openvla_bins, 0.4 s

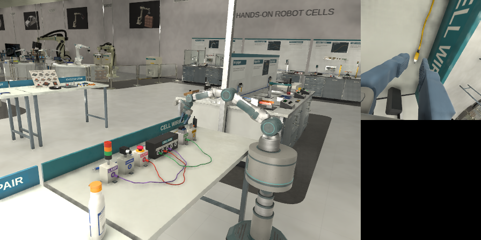R 14 11 2329, -33 83 45, -76 -52 40, 28. Base. Camera 736, 4 -96 -27

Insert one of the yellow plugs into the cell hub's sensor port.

128 128 127 128 128 128 78 126 119 128
